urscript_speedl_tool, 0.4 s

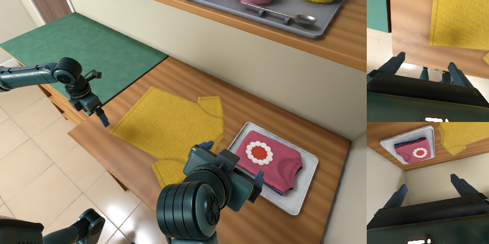R 102 385 178, 48 64 60, -79 1 62, 110. L -337 562 445, 0 100 0, 80 0 -60, 110. Base. Camera 1492, -1 81 59, 100 1 0

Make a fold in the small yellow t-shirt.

speedl(in_tool([0.038, -0.029, -0.045, -0.03, 0.00, 0.00]), a=5) # right
rq_move(0) # right
speedl(in_tool([0.000, 0.000, 0.000, 0.00, 0.00, 0.00]), a=5) # left
rq_move(0) # left
set_base([0.061, 0.029, 0.000])
